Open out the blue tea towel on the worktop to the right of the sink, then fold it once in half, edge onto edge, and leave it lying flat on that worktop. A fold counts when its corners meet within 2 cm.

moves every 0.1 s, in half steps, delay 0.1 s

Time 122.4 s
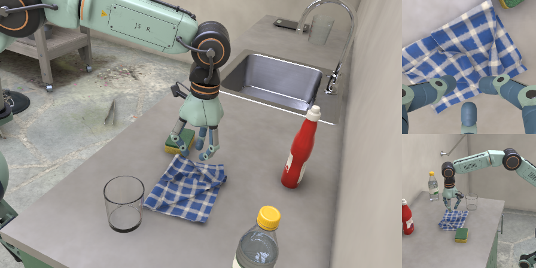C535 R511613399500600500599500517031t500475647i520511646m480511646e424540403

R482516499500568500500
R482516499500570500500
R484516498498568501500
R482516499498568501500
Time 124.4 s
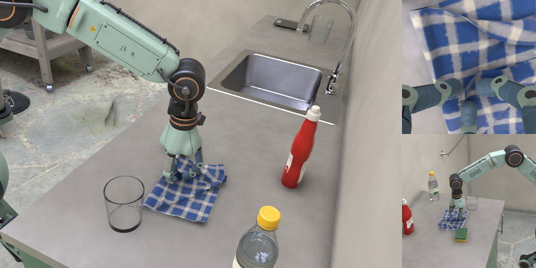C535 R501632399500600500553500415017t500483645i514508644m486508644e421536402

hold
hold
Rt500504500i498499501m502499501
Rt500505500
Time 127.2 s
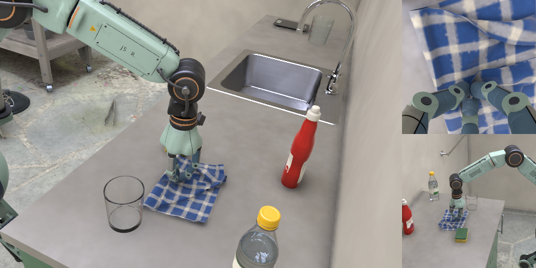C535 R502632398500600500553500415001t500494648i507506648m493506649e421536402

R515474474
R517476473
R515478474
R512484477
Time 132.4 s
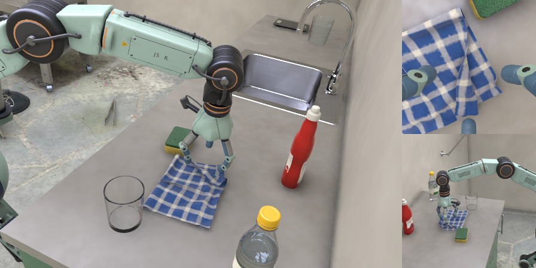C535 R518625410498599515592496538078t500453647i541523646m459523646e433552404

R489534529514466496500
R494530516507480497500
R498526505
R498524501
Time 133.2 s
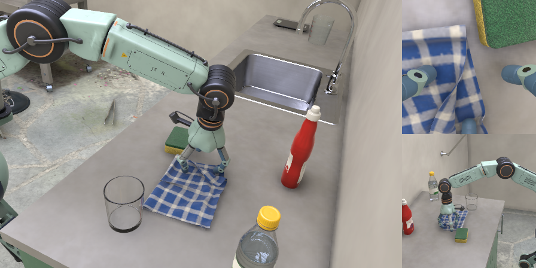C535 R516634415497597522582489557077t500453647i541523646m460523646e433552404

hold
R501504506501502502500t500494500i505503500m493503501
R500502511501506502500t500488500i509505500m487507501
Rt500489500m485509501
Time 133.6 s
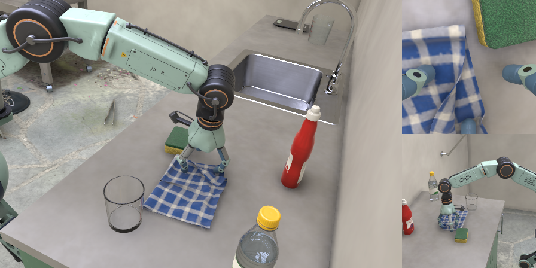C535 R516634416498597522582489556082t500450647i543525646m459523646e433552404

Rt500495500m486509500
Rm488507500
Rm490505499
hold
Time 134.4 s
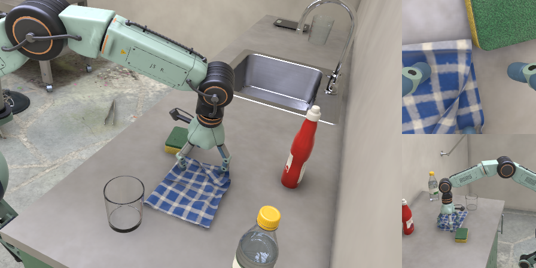C535 R516632417498597522583489555089t500450647i544525646m451529647e432551405

R510438472486528504500t500508500i490494500m510494500
R514444461480540504500t500511500i490494500m510494500
R517458453476548506500t500512500i490494500m510494500
R517470453477546503500t500512500i490494500m510494500
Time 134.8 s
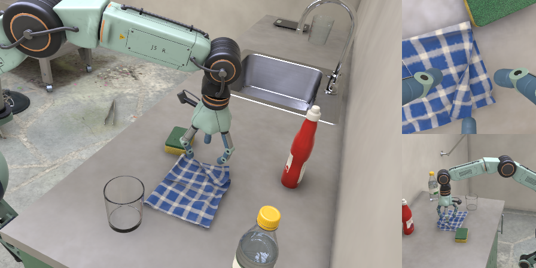C535 R518620410499599512594497535062t500462647i532518647m463521647e432550405

R516476461480540500500t500513500i490494500m511494500
R509484476487526499500t500513500i490494500m511494500
R502494490t500506500i496497500m511494500
Rt500505500i496497500m510494500
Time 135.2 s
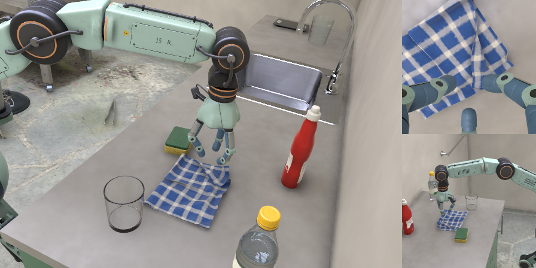C535 R521615402500600500599500510033t500478647i520512647m475514647e434553405

Rt500503499i497498499m503498499
R501500502500502500500t500497500i501501500m499500500
R501508506503524501500t500484500i513508500m487507500
R500516515507556501500t500475500i521513500m480512500
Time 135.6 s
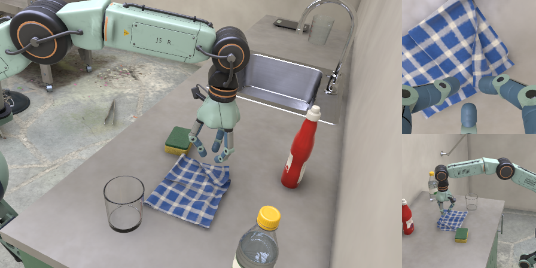C535 R521616402500600500600500507029t500478647i519511646m480511647e434553405

R498522520511574504500t500480500i518511500
R495522519511578506500
R497522519510580509500
R498520520508580509500
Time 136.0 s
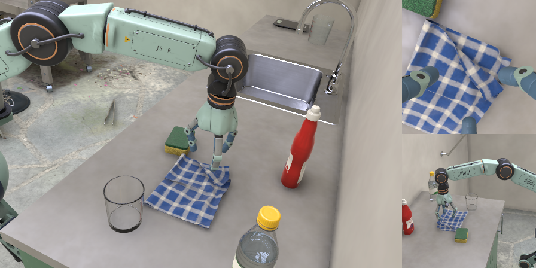C535 R520620407499600508588505454073t500455647i538522647m462522647e434553405

R498524520509580511500
R498522520510580513500
R497524519509580516500
R497526519507578517500
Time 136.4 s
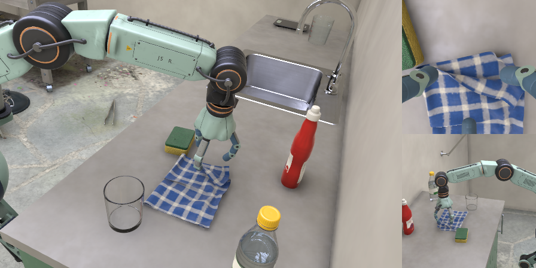C535 R520625411497598517545517412074t500455647i539523646m461523646e435555404

R497530514506558513500
R499532509503532507500
R500532504502514504500
R499528503
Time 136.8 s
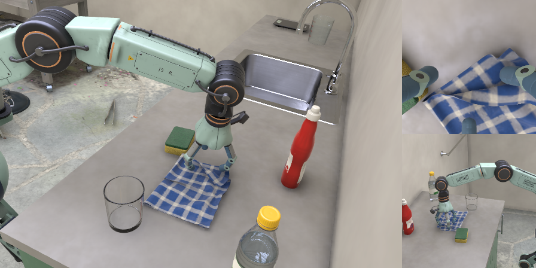C535 R519632414496597522508522403074t500455647i539523646m461523646e436557404

R500518500
hold
Ri501501501
Ri501501501
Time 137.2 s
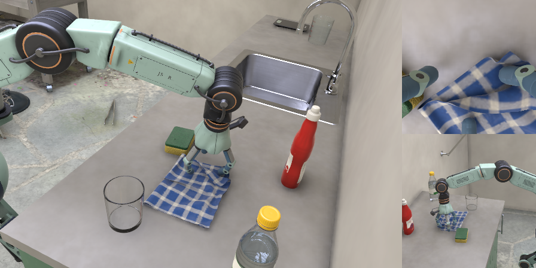C535 R519634414497597522508522403074t500455647i538522646m461523646e436557404

Rt500498500i503502501m498501500
R499506503t500495500i507505501m495503500
R500506504i508505501m494503500
R500506504i509506501m495503500
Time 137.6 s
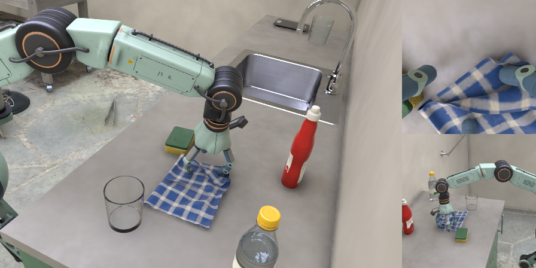C535 R519634414497598522508522403078t500452647i539522646m459524646e436557404

hold
Ri509505502m497501501
Ri509505502m499500501
Ri510505501m501499500
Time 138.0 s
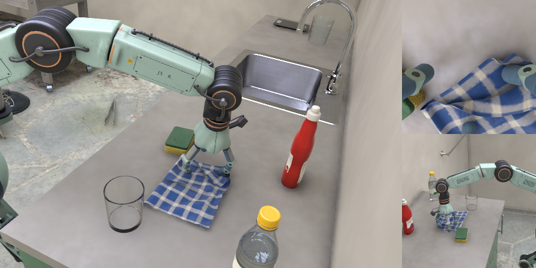C535 R519634415497598522508522403084t500450647i541524646m454526647e436557404

Rm502499500
R501508502t500495500i514508500m498502500
R500506504i514509500m497502500
Ri514509500
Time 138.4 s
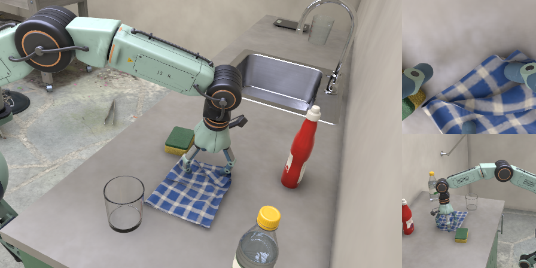C535 R519634415497598522508522403089t500448647i546525646m455526647e436557404

hold
R500508500501500502500i507506500
Ri505505500
Ri503504500
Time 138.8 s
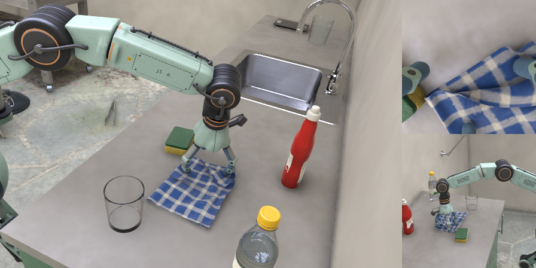C535 R519634415498598522508522403097t500445647i553529647m453527647e435556405

Ri501503500
R502496499t500509500i494498500m508495500
R501470497t500510500i490495500m510494500
R504448483496502495500i490494500m510494500
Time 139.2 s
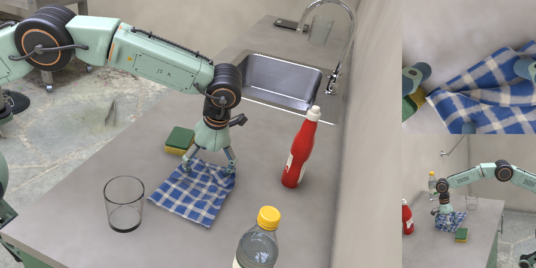C535 R519633415497598522508522403090t500450647i551529647m456525647e435556405

R512450451482506484500t500511500i490494500m510494500
R521466421471510473500t500511500i490494500m511494500
R526484408469514468500t500512500i490494500m511494500
R526492408469514468500t500513500i489494500m511494500
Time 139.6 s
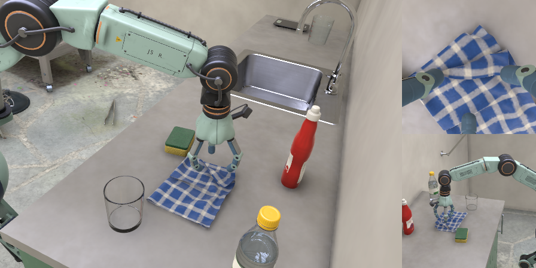C535 R523624402512599507504506400062t500463647i538522647m469518647e431549403

R521494423472512471500t500513500i489494500m511494500
R516496445480508478500t500513500i489494500m511493500
R508498473491502489500t500506500i489494500m505497500
R503500492496500495500t500505500i489494500m505497500
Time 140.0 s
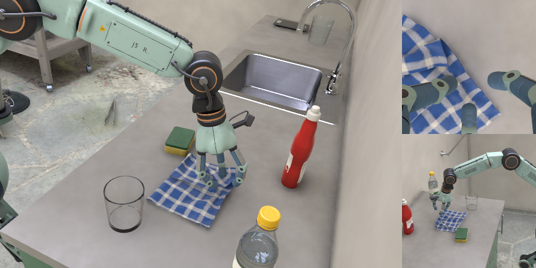C535 R527622387530595489496490401032t500479647i526515647m481511647e425541401

Rt500503499i498499499m504498499
Rt500507497i496497497m509495496
R500508500t500502499i498499499m502499499
R497528503500498500500t500503499i494496499m504498498
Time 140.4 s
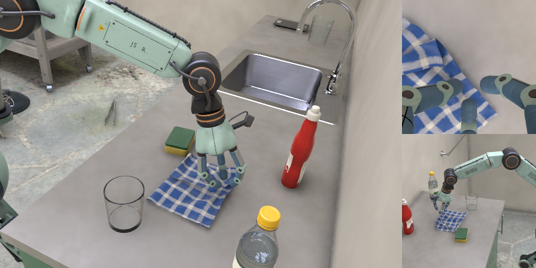C535 R527623387531594488496488401018t500485645i519511645m488507645e424540401

R495544504500496500500t500504499i492495498m505497498
R495548504500496500500
R499542503500496500500t500496502i501501502m495503502
R498532501m493504503
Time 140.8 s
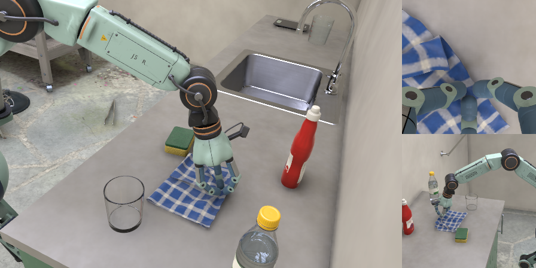C535 R527632387531594488498488401007t500488644i511506644m492505644e425542401

R500522500
hold
hold
R506504504t500490500i507504500m489506501
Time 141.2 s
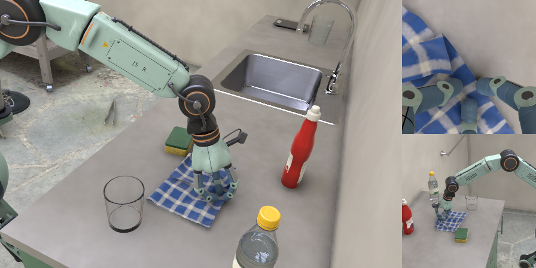C535 R527635388531594489499488401017t500484646i515509647m487508646e426543401

R512502508497498503500t500488500m487506501
R509502507t500488500m487507501
Rt500491501m489506502
hold
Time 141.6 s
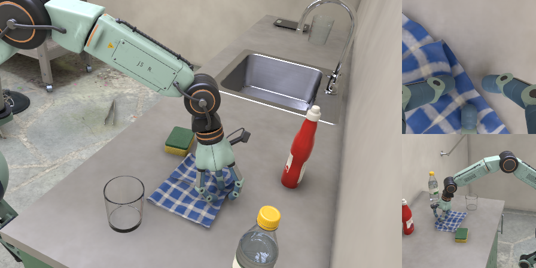C535 R528635389530595488500487401034t500473646i521512647m479512645e428545402

Rt500499500i496498499m498500501
R503504501t500502500i494497498m501499500
R507502506t500501500i498499499m499500501
R513500510498500501500t500496501i506503501m495503502
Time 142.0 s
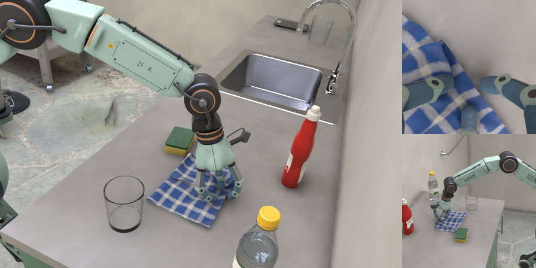C535 R529635389530595488500487401032t500474646i518511645m479512645e428545402

Rt500492501i511506501m492505502
R503502503t500492501i510506501m491505501
Rt500493501m491505501
Rt500495500m491504501
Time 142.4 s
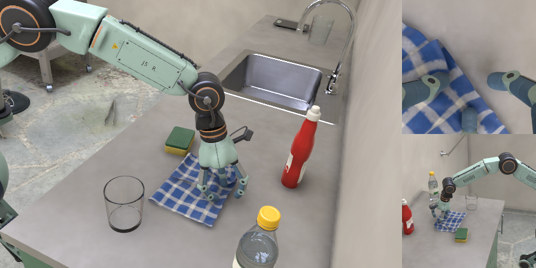C535 R530634390530595487500486401046t500468646i528516647m475515645e429546402

Rt500495501m492504502
Rt500492501i503502500m489506502
R505502502500498500500t500485501i508504500m482510502
R512500508t500484501m480512502
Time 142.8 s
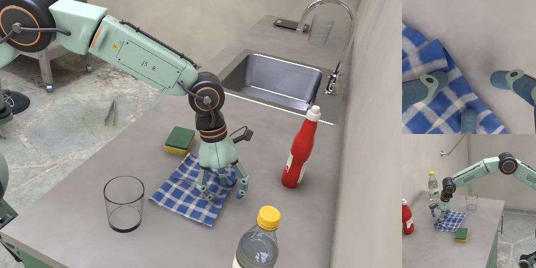C535 R530634390530595487500486401052t500465646i530518647m472516645e429547402

R509502507t500488500m482510501
Rt500496500m485508501
Rt500499500i499500500m490504501
Rt500505499i494497499m504496500
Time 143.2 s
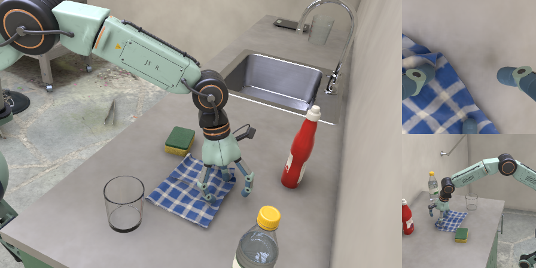C535 R532634391530595487501486401076t500451647i537521647m460525646e430548403

Rt500509499i490494498m511492499
hold
R506504504t500503500i497498499m505495500
R512500508500500500500t500496500i507504501m495501501
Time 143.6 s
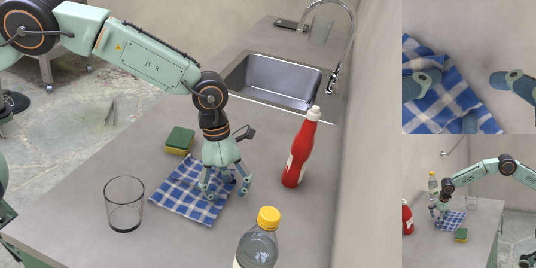C535 R532634391530595487501486401057t500459646i528516645m469519645e430548403

R512500508t500491501i514509502m488506502
Rt500490500i515509501m487507501
Rt500492501m487507501
Rm488506500
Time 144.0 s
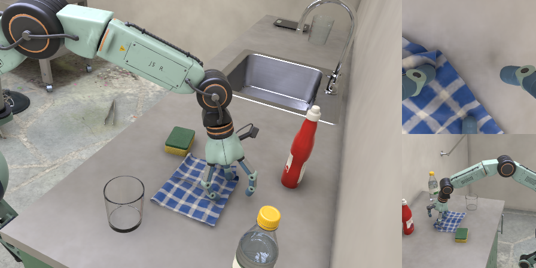C535 R534634392529595487501486401078t500451646i541524647m463523646e432550404

Rt500499500i502501500m489505500
Rm489504501
R503504501t500491500i508504501m482508500
R509502505t500489500i508504500m481508500
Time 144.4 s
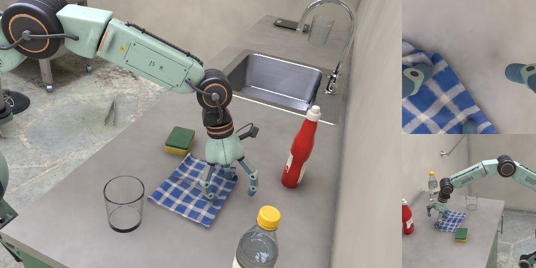C535 R534633392529595486501486401086t500449646i544526646m457527646e432550404

R511504506t500493500m482507499
Rm487504499
Rt500501500
Rm493500499
